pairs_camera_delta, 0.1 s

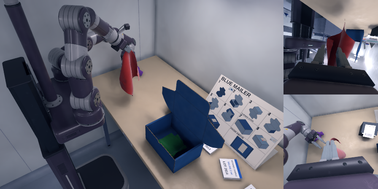R -77 -256 1171, 45 22 87, 67 56 -49, 2. L -106 -186 1384, -11 85 -52, 99 7 -10, 38. Base. Camera 951, -3 -75 -66

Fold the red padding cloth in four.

R: position x=+0 y=+0 z=-1 rotation rx=+0.0 ry=+0.0 rz=-0.1 grip=-1 | L: position x=-3 y=+18 z=-17 rotation rx=-0.5 ry=+0.9 rz=+0.8 grip=+1 | base forward=+0 left=+0 turn_left=+0.0
